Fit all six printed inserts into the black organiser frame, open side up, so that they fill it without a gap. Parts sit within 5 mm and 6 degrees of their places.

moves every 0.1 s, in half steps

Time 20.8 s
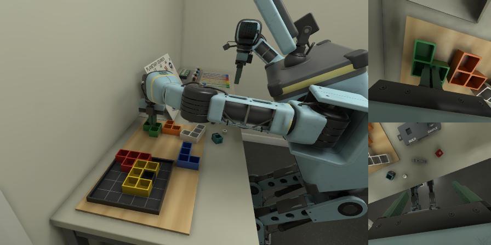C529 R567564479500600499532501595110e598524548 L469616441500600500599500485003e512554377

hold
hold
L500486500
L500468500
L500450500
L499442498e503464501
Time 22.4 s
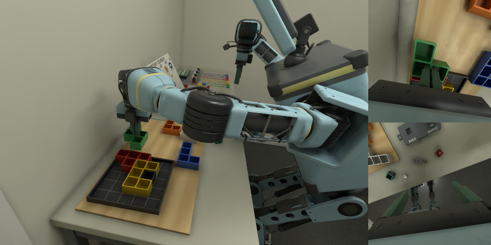C529 R567564479500600499532501595110e598525548 L460602399500600500599500485003e514546343

L476500389
L476502389e521502441
L478502399
L481502412
L486504432
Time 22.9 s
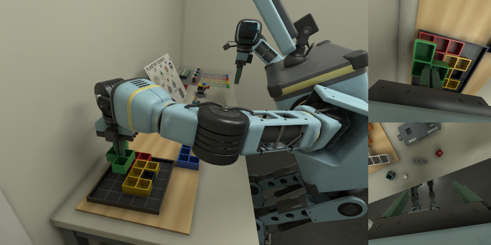C529 R567564479499600499532501595110e598525548 L454603369500600500599500484003e518548329

L492508454
L496512477
L499514494
hold
hold
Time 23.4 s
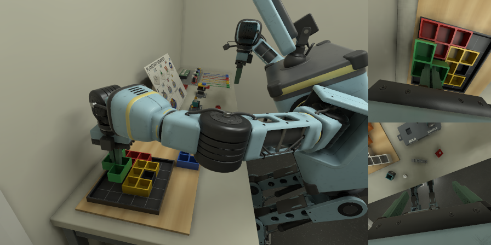C529 R567564479500600499532501595110e598525548 L453605365500600500599500484003e519549326

hold
L498504501
L497510502
L498514501
L499516503
L500520500
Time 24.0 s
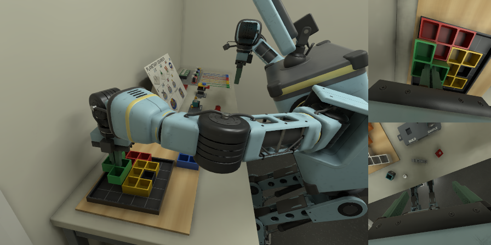C529 R567564479500600499532501595110e598525548 L452608365500600500599500484003e519550326

L500524500
L500528500e500506500
L500528500e502504499
L500522500
L500516500
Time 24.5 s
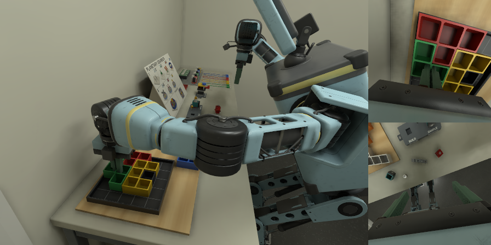C529 R567564479500600499532501595110e598525548 L452615365500600500599500484003e519553326

L500506500
hold
hold
L500504500502500499519
hold
hold
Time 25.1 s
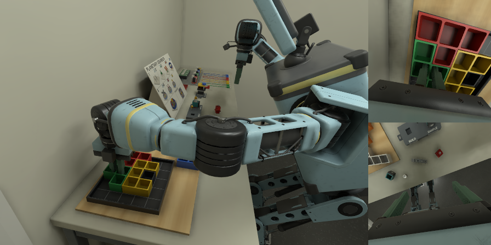C529 R567564479500600499532501595110e598525548 L452616365501600500599499484020e518553327

hold
L500492500
L500478500
L500466500
L500458500
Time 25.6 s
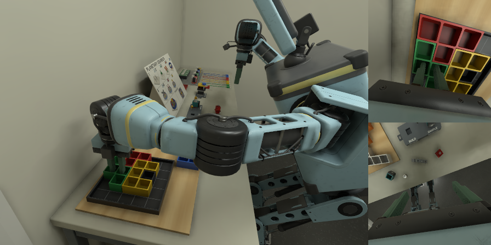C529 R567564479500600499532501595110e598524548 L452612365501600501599499484022e519552326

L509462504500506500500
L521470508498516501500
L540480516498532501500
L557488527500550500500e519490470
L574494535500566500500e522490466
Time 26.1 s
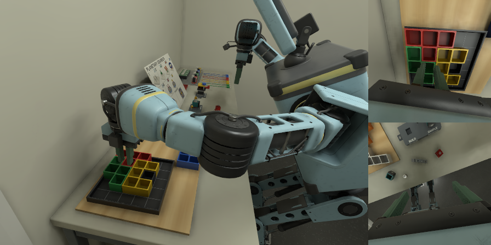C529 R567564479500600499532501595110e598524548 L460605369500600500592500461022e522549321

L586498540500574500500e520496467
L592502541500578500500e518504471
L592500541500580500500e515502478
L592502541499580498500e511498484
L593500543499580498500e507496491
